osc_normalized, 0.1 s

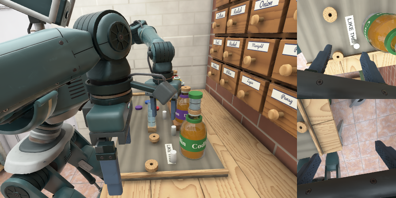R 310 -318 234, 0 0 -100, 0 -100 0, 110. L 411 -59 182, 1 0 -100, 91 -42 1, 58. Base. Camera 371 -546 443, -2 93 -38, 100 0 -5

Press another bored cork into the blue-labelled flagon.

[0.000, 0.000, 0.000, 0.000, 0.000, 0.000, -1.00, -0.045, -0.072, -0.074, 0.002, -0.009, 0.112, -0.05, 0.000, 0.000, 0.000]
